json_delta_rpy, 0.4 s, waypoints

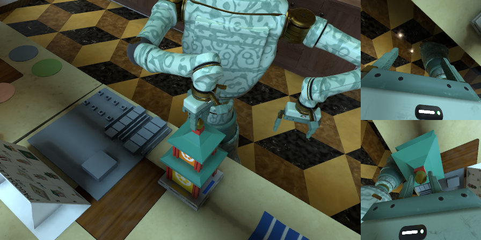R 519 -36 351, 0 0 -100, 85 -52 0, 37. L 348 296 218, -1 -1 -100, 0 -100 1, 110. Base. Camera 1108 12 1009, -66 -12 -74, -23 97 5

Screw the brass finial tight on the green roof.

{"right": {"position": {"x": 0.3, "y": 0.2, "z": 0.0}, "rotation": {"roll": 0.0, "pitch": 0.1, "yaw": 5.8}, "grip": 0.21}, "left": {"position": {"x": 0.0, "y": -0.2, "z": 0.0}}}
